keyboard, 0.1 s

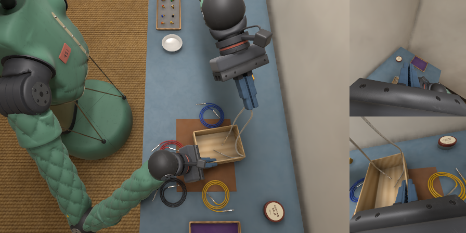R 136 872 154, 80 59 14, 17 0 -99, 4. L 174 524 226, 35 54 -76, -91 0 -41, 3. Camera 924, 1 94 35, 100 -1 0

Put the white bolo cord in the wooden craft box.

R> x4 L> a2 f20
